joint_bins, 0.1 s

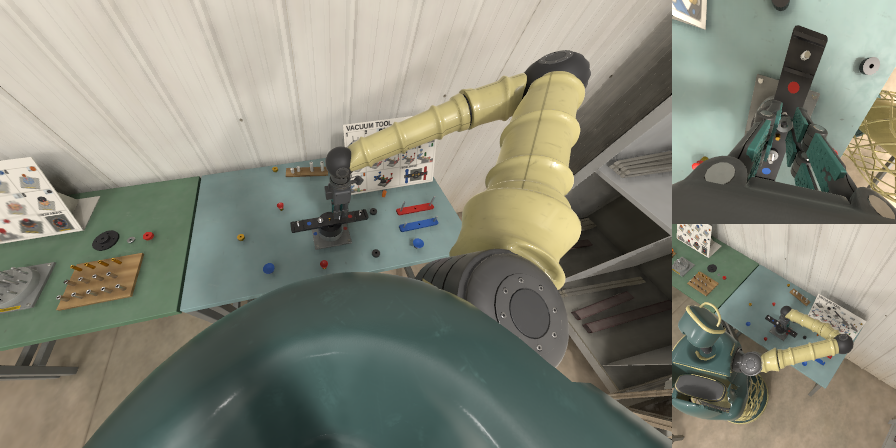R joints 110 67 46 131 79 66 -6, 518 -318 136, 0 0 -100, -94 35 0, 17. Torso joints 825. Base. Head -33 57. Camera 109 -39 801, 46 -30 -84, -54 -84 0

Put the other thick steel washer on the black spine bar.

127 128 128 127 127 127 128 0 128 128 128 128 128 128
